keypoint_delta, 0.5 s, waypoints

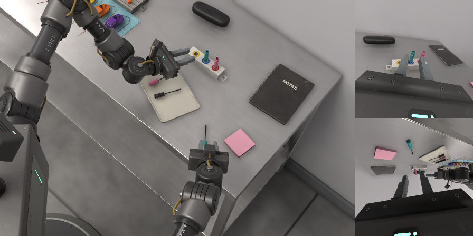R 160 1334 664, 8 57 82, -100 1 9, 30. L 109 1369 1024, 85 21 48, 50 -1 -87, 28. Camera 2326, 4 87 49, 100 -5 0

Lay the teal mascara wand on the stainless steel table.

R501500501499501499499501499 L495492497500500500500500500
